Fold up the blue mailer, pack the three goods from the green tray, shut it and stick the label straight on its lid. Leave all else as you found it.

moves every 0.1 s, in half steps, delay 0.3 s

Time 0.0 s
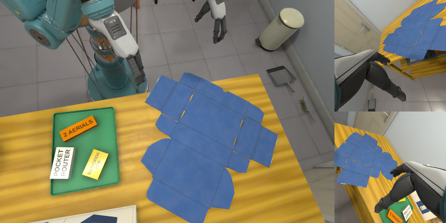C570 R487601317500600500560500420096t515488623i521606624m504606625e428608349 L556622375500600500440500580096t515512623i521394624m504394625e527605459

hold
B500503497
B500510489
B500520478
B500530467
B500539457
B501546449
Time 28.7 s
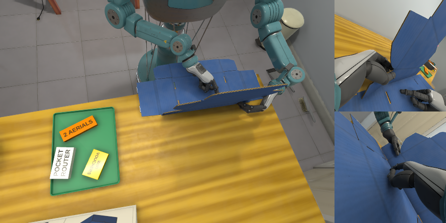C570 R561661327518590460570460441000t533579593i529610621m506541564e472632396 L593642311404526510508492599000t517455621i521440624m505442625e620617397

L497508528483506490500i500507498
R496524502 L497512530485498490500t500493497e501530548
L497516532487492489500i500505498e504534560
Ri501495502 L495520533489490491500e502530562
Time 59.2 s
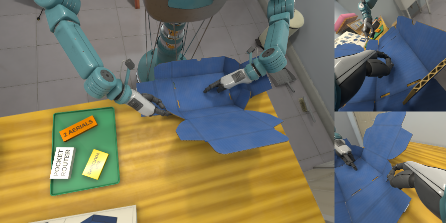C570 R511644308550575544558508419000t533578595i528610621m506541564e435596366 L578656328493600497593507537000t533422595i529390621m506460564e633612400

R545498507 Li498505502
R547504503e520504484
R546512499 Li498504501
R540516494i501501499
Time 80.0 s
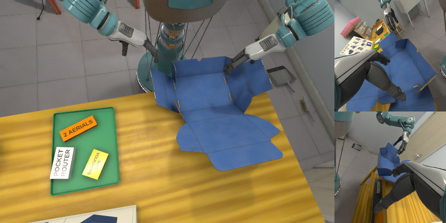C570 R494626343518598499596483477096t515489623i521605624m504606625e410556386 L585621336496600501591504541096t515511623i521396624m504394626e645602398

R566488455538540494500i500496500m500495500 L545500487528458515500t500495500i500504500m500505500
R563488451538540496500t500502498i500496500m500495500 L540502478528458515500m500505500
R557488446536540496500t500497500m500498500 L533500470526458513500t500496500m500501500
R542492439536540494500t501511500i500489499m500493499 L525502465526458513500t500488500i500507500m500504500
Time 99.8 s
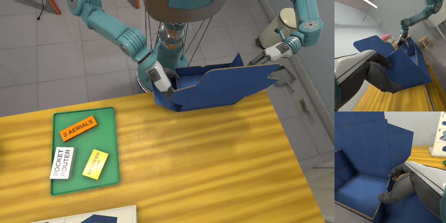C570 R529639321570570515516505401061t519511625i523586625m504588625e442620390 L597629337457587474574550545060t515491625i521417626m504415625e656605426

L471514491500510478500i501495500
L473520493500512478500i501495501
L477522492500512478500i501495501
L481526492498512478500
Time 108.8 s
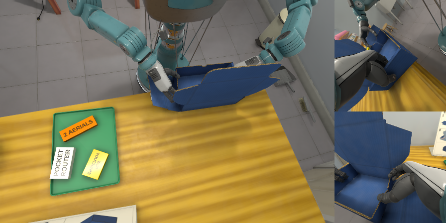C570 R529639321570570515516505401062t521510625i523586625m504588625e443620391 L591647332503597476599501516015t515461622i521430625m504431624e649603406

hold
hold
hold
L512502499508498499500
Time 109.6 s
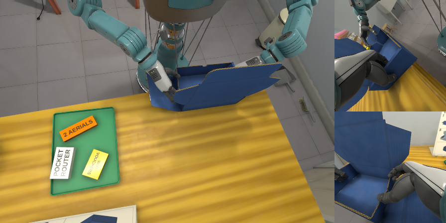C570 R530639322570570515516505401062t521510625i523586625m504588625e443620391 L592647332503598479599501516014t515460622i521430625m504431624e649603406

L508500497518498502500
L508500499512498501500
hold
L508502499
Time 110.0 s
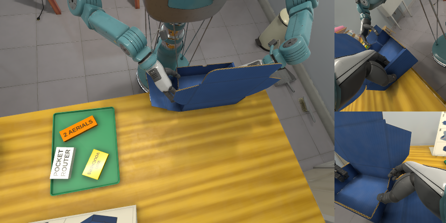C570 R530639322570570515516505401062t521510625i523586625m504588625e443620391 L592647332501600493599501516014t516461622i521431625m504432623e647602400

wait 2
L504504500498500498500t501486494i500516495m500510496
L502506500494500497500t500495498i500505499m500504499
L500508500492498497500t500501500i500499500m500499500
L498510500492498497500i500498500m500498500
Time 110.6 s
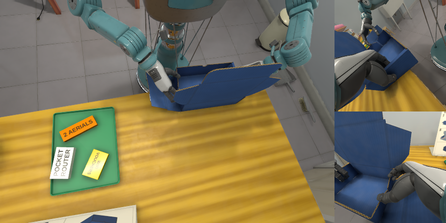C570 R530639322570570515516505401063t521509625i523586625m504588625e443620391 L592647332500600496599501517014t516461622i521431625m504432623e646601399

L498512500492500497500t500501500i500498500m500498500
L496512500490500499500t500501500i500498500m500497501
L494510501490500499500t500502500i500498500
L492508499490500499500
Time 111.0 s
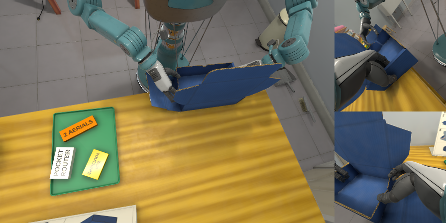C570 R530639322570570515516505401063t521509625i523586625m504588625e443620391 L591648332502599490599500517018t515463623i521429625m504430623e647602401

L492510499490500497500m500499500
L492510501490500497500i499500500
L492510501490500499500t501498499
L492510501492500499500t501497499
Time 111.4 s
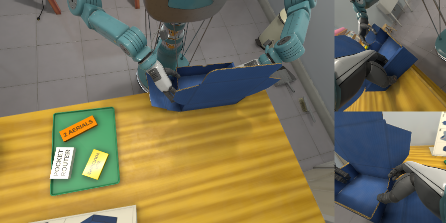C570 R529639322570570515516505401063t521509625i523586625m504588625e443620390 L590649332503598483599500517024t515467623i521426625m504428623e647603403

Lt501495499i500501500
L494504501498500500500m500501500
Lt501504501i501498501m500502502
Lt501505501
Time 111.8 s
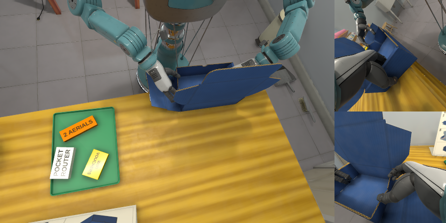C570 R529639322570570515516505401063t521509625i523586625m504588625e443620390 L590651332504597476599500517028t515469623i520426625m504427623e648605405

L496506498t501499500i500501500m500497501
Lt501494499i500504499m500497500
Lt500496499i500503499
L500500500t501490497i500506499m500502499
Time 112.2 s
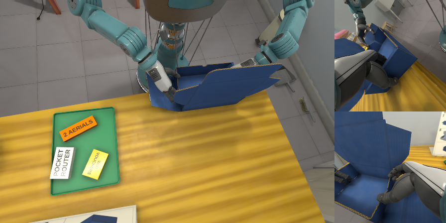C570 R529639322570570515516505401063t521509625i523586625m504588625e443620390 L589651332504597474599500517032t515473624i521424626m504428625e648605406

L502500500t502478493i499513497m501507498
L502502500t504467487i499522495m501511497
L500502500t504468486i499519494
L500500500t504469486i500521494m500508498
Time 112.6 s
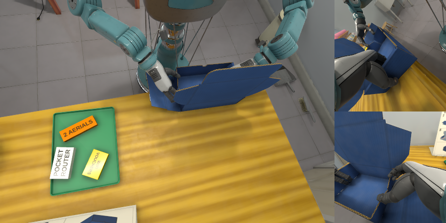C570 R529639321570570515516505401063t521509625i523586625m504588625e443620390 L589651332504597475599500517030t515472624i521426625m504426625e648605406

L502500500m500508498
hold
L502502500
L504502500
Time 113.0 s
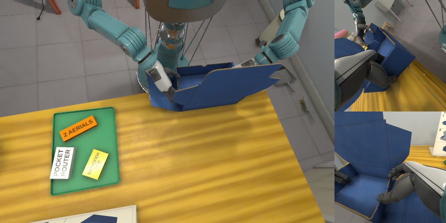C570 R529639321570570515516505401063t521509625i523586625m504588625e443620390 L590651332504597475599500517019t515465622i521431624m504431624e648605406

L504502500
L504502500
L504502500
hold
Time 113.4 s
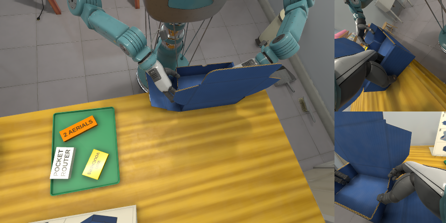C570 R529639321570570515516505401064t521509625i523586625m504588625e443620390 L591651332504597475599501517017t515464622i522431625m504432624e648605407

hold
L506502499501500508500t503474487i499521493m500508497
L508500499500500518500
L508500499500500524500
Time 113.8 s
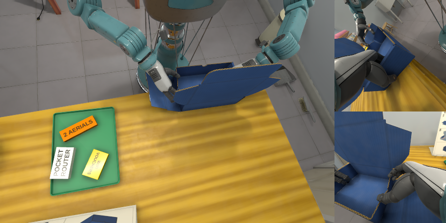C570 R529639321570570515516505401064t521509625i523586625m504588625e443620390 L591651332504597474599501517016t516463622i522431625m504432624e649605407

L508500499501500526500
L506500499501500526500t503477489m500509497
L504500500500502524500t503476489i498522492m500512496
L502500498500502516500
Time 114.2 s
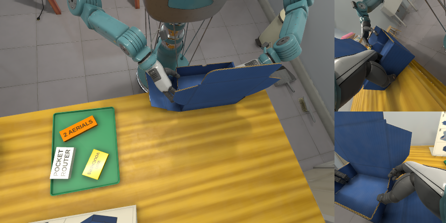C570 R529639321570570515516505401064t521508625i523586625m504588625e443620390 L591651332493596475598512517013t515461621i522432625m504432624e649606409

Le502498502
hold
hold
hold
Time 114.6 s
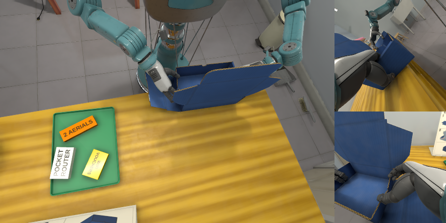C570 R529639321570570515516505401064t520508625i523586625m504588625e442620390 L592652332478594475595527516005t514457620i520438623m504436623e649608412

hold
Lt505476489i501516494m500508497
L496498500
hold
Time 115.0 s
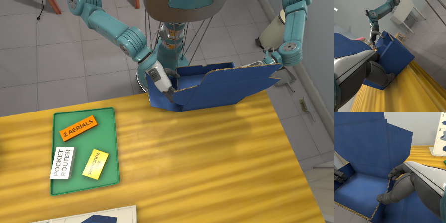C570 R529639321570570515516505401064t520508625i523586625m504588625e442620391 L592652332478594475595526517004t514457620i520439623m504437623e649607411

hold
hold
L494498501501500492500
L492498501504502481500
L492498499503502476500
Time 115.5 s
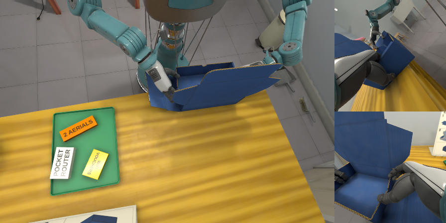C570 R529639321570570515516505401064t520508625i523586625m504588625e442620391 L592651332479594475595526517003t514457621i522439623m504437623e649607411

L492500499503502474500
L492500501503500472500
L492502501503500474500
L494502499502500484500
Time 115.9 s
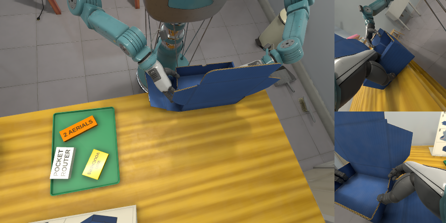C570 R529638321570570515516505401064t520508625i523586625m504588625e442620391 L592651332490597476598514517003t515457621i522439624m504438623e650605409

hold
L498500500502500498500t504473486i498517494m501509497
hold
L498502500
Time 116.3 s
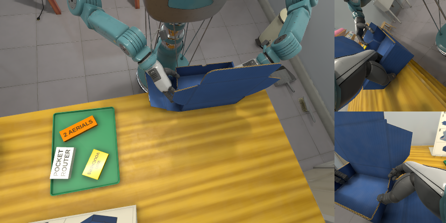C570 R529638321570570515516505401064t520508625i523586625m504588625e442620390 L592651332506597478599497517003t515458622i522440623m504439622e649603405

R496506500 Lt503479490i499513495m500506497
R490482499 Lt501492497i500504498m500502499
R478456500500500504500t495503499i498497500m500496500 Lt500501500i501499500m500499500
R453444511489494513500t498510499i499492500m500494500 Li501499500m500499500
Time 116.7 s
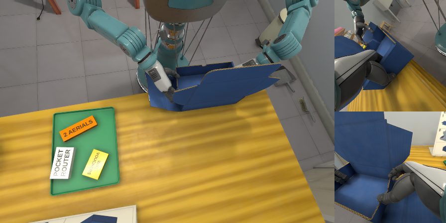C570 R529638321570570515516505401064t520508625i523586625m504588625e442620391 L591651332507597479598496517003t515458622i521440624m505439623e649602404

R430450525478486522500t500518498i499487499m500492499 Lt500501500i500498500m500498500
R428464526474472525500t500498500i500501500m500500501
R438474519474458521500m500503500
R451482509478456516500 Lt500500499
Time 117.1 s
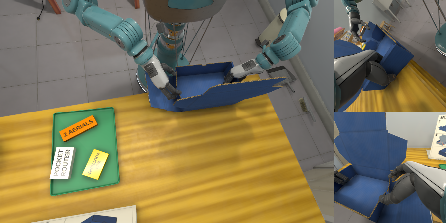C570 R524631322566574514517503402058t515511624i521583625m504584625e438616389 L591651332507597479599496517007t515460623i521438624m504438623e649603404

R472490503m500501500
R492498499496492500500
R500502500t500499500
Lm500502500
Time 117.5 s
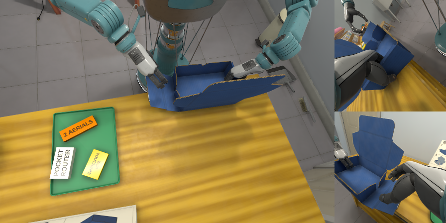C570 R510626326550585513542490410058t515511624i521584625m504584625e422601390 L591651332507597479598496517009t515461623i521437624m504436623e649603404

hold
R494498501496492502500 Lm500503500
R482494504492480505500 L500502500t500499500i500501500
R464490506485466506500 Li500503500m500503499
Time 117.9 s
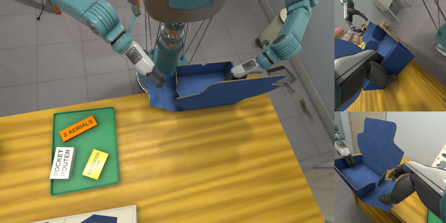C570 R509625326549586514545488412060t515510624i521584625m504584625e421600390 L591651332507597479598496517009t515461622i521437624m504437623e649603404

R450488505476456502500 Li500504500
R438496498469452495500e482480522
R428512487465454488500e501520530 Lt501498500m500502499
R427528477460466478500e522558538
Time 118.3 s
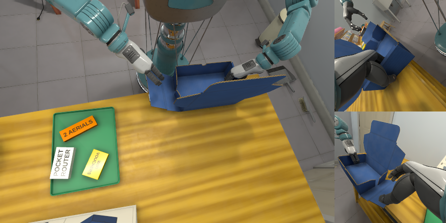C570 R505624327545588515557485419060t515509624i521584625m504584625e418595390 L591651332507597479598496517008t515462622i521438624m504439623e649603404

R431544471454480469500 Li500502499
R451560475452494467500 Lt501497499
R482574484451506469500 Li500502499
R517578492456504478500 Lm500502499
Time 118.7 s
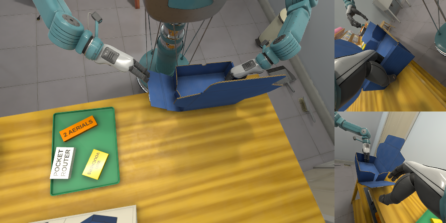C570 R491626325549587507575462447060t515509624i521584625m504584625e417597396 L591651332507597479598496517007t515462623i521440624m504440623e649603404

R546576499465494494500 Li500503499
R548554501478490504500
R526526501490494505500 Lt500497499
R506506501
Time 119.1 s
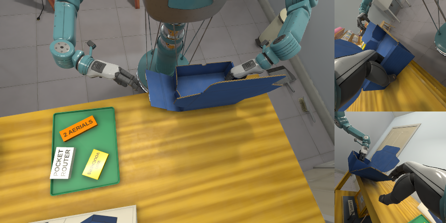C570 R486640320566572479564431466060t515509624i521584625m504584625e432617405 L591651332507597479598496517006t515461622i521440624m504440623e649603404

hold
hold
Lt500496498i500504499
L502500500
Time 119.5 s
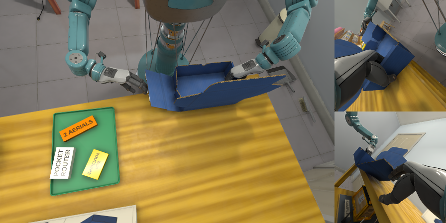C570 R492647320566571475566429476060t515509624i521584625m504584625e438621404 L591651332507597479598496517006t515461622i521440624m504440623e649603404

L504502500
Lt501495498
hold
Lm500502500
Lt501495498
R506496501 Li500504499
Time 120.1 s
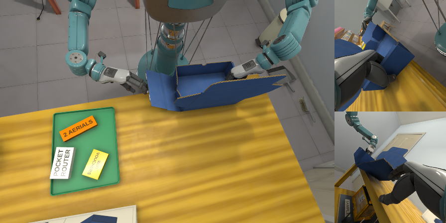C570 R492647320566571475566429476060t515509624i521584625m504584625e438621404 L592651332507597479598496517006t515461622i521440624m504440623e649603404

R537472504503496506500 Lt501494498
R565448509505490512500
R569440509506488515500e473474471
R561448508504488516500e474472462 Lt501493498i499504499
R557456506504488516500 Li499504499m500501499
R557464508504490516500m500501500 Lt501491497
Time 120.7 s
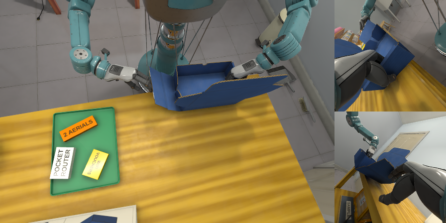C570 R499641321564574479570433477060t515509624i521584625m504584625e436619403 L592651332507597479598496517006t515461622i521440624m504440623e649603404

R561472508504490516500
R563480508504488516500 Lt501489496m500499500
R565490507504488516500
R567498509502488516500m501501500 L496500500t500488496m500498501
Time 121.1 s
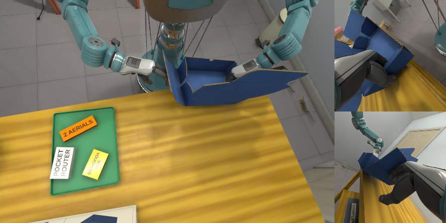C570 R512632323556582486579442481060t515509624i521584625m504584625e433614394 L592651332508597479598496517006t516463623i521442624m504442622e649603405

R559504510498488518500 L494500501500500498500t499487496
R541504504494492521500 Lt499487496i501505499
R533510505494492523500i501509500 Lt499487495m500501500
R537518506494490523500i501513501 Lt500485495
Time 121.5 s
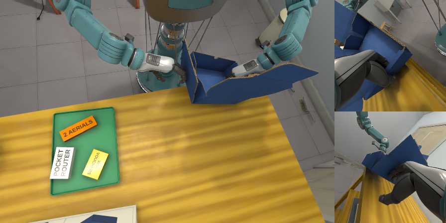C570 R524630324548588492586452486059t515509624i521582625m504584625e437613383 L592651332505597478599498517007t516463622i520440624m504440622e649603405

R539528508494488523500i501516501m501506501 Lt500484494
R539536510494488523500i501520501m501510502 Lt500482493
R537540512494486523500i502524500m502514502 Lt500480492i500501499
R540544514495482525500i502528500m502519502 Lt500477492i500499500
